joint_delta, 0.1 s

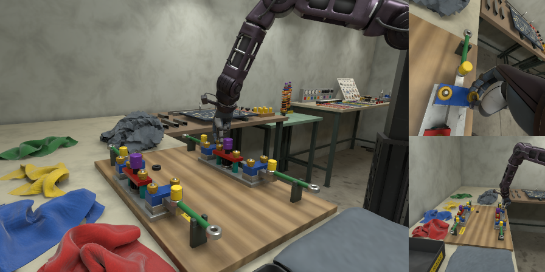R joints -21 111 -68 87 114 -25 127, 84 -630 89, 17 11 -98, -82 -53 -20, 10, tips 7 26 103, 21 49 105, 4 50 105, -8 34 48, -18 34 43. Torso joints 729. Base. Camera 877 -339 319, -89 -39 -25, -41 91 3

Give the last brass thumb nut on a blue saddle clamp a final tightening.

R502499499500505497503490t515545469i495475486m500477486r500501499l500501499 B500500500
